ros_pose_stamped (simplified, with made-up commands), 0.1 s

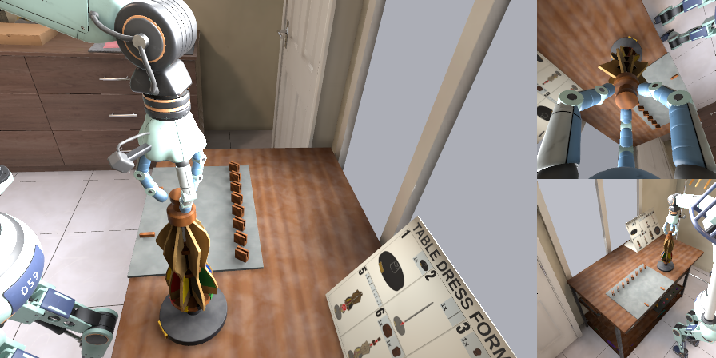R 450 -89 358, 0 0 -100, -47 89 0, 38, tips 0 -27 147, 24 13 147, -24 13 147. Base. Camera 554 -508 717, 8 79 -61, 100 -4 7
pose: {position: {x: 0.4495, y: -0.0886, z: 0.3581}, orientation: {x: -0.240, y: 0.971, z: 0.002, w: 0.000}}
gripper: {position: 0.0381}
thumb: {thumb_x: 0.0000, thumb_y: -0.0272, thumb_z: 0.1468}
index: {index_x: 0.0235, index_y: 0.0131, index_z: 0.1466}
middle: {middle_x: -0.0236, middle_y: 0.0131, middle_z: 0.1470}
base: {forward: 0.0000, left: 0.0000, turn_left: 0.000}

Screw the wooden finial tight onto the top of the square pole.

pose: {position: {x: 0.4492, y: -0.0887, z: 0.3580}, orientation: {x: -0.464, y: 0.886, z: 0.002, w: 0.000}}
gripper: {position: 0.0276}
thumb: {thumb_x: 0.0000, thumb_y: -0.0222, thumb_z: 0.1468}
index: {index_x: 0.0185, index_y: 0.0111, index_z: 0.1466}
middle: {middle_x: -0.0186, middle_y: 0.0101, middle_z: 0.1470}
